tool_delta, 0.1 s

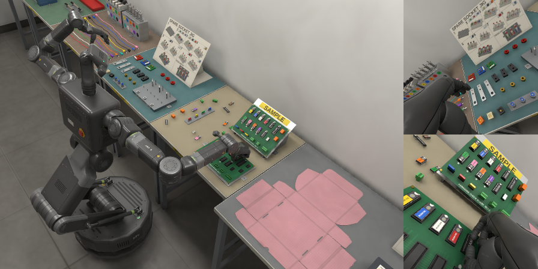R 249 1325 1173, 2 100 1, 74 -3 67, 3, tips 17 33 104, 18 60 106, 6 43 74, -10 40 66, -22 39 60. L -554 1109 1835, 1 100 0, -70 0 -71, 96, tips 15 12 123, 21 -106 124, 4 -106 125, -13 -107 122, -28 -104 102. Base. Camera 1346, 3 70 71, 100 -5 0

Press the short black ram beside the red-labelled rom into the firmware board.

R500496517503500500505t501496504i499505504m500500500r500500499l501500499 L501498500500500500500 B500500500
